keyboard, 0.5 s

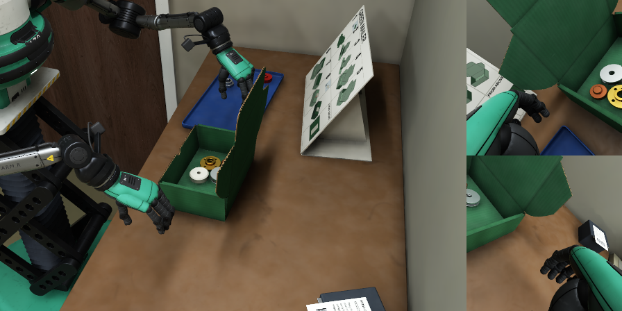R -183 757 714, -1 100 1, 100 1 2, 56, tips 15 12 125, 21 82 125, 4 82 125, -12 83 121, -27 85 110. L 3 753 1155, -1 100 0, -78 -1 63, 59, tips 15 -10 124, 24 -83 125, 6 -84 125, -10 -40 66, -22 -39 60. Base. Camera 1656, 0 64 77, 100 0 0

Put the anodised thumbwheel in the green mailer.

R> x1 L> d45 f11 w132 q29
